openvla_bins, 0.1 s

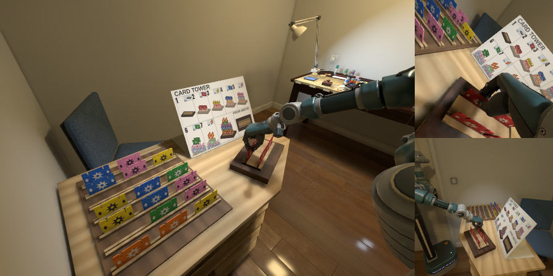R 179 42 765, -4 78 62, -86 -34 38, 0, tips 15 40 124, 23 52 125, 6 52 125, -10 42 56, -22 41 51. Base. Camera 544, 2 -83 -56

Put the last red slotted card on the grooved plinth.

128 128 129 127 128 129 0 128 128 128 128 128 128 128 128 128 128 128 128 128 128 128 128 128 128
